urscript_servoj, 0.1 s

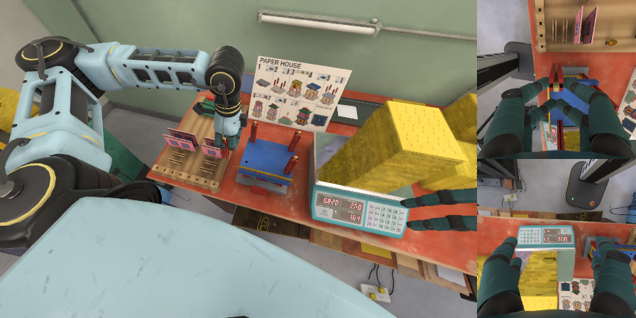R joints 153 82 -123 136 -63 105 133, 302 -282 1196, 0 0 -100, -21 98 0, 112, tips 19 -66 131, 19 66 131, -19 66 131, -19 -66 131. L joints 95 58 -91 130 -86 91 80, 363 174 1076, 0 1 -100, 99 15 0, 14, tips 19 15 131, 19 -16 131, -19 -7 129, -19 6 129. Torso joints 791. Base. Head 25 60. Camera 113 28 1474, 45 21 -87, 43 -91 0
servoj([2.6618, 1.4327, -2.1381, 2.3713, -1.1022, 1.8303, 2.3137]) # right
rq_move(0) # right
set_thumb([0.019, -0.066, 0.131]) # right
set_index([0.019, 0.066, 0.131]) # right
set_middle([-0.019, 0.066, 0.131]) # right
set_ring([-0.019, -0.066, 0.131]) # right
servoj([1.6498, 1.0083, -1.5873, 2.2643, -1.5092, 1.5925, 1.4020]) # left
rq_move(223) # left
set_thumb([0.019, 0.015, 0.131]) # left
set_index([0.019, -0.016, 0.131]) # left
set_middle([-0.019, -0.007, 0.129]) # left
set_ring([-0.019, 0.006, 0.129]) # left
set_torso([0.791])
set_base([0.000, 0.000, 0.0000])
set_head([0.4392, 1.0467])

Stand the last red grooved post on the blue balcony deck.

servoj([2.6632, 1.4355, -2.1387, 2.3722, -1.1007, 1.8308, 2.3135]) # right
servoj([1.6724, 0.7727, -1.5490, 2.1206, -1.4638, 1.6118, 1.4961]) # left
rq_move(255) # left
set_thumb([0.019, 0.006, 0.128]) # left
set_index([0.019, -0.001, 0.126]) # left
set_middle([-0.019, -0.002, 0.127]) # left
set_ring([-0.019, 0.001, 0.127]) # left
set_base([0.000, 0.000, -0.0003])
